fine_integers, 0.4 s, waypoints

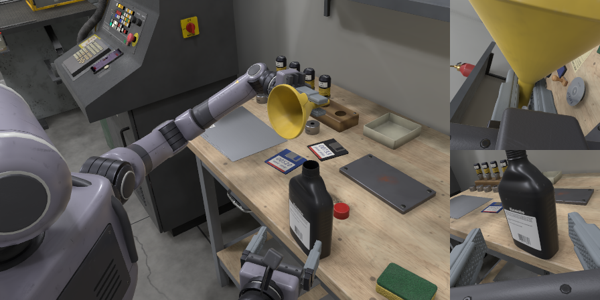R 415 233 144, 18 98 -9, 98 -18 -1, 94. L 447 499 290, 74 -67 0, -11 -12 -99, 17. Camera 492 -291 712, -27 79 -55, 96 26 -10
41548,23306,14390,-14183,-11691,-12874,9400,44697,49860,29026,-9300,17031,-18390,1715

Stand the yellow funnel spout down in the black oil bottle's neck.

41548,23292,14394,-14165,-11694,-12857,9400,44742,45300,30670,-16929,15086,-22623,1270
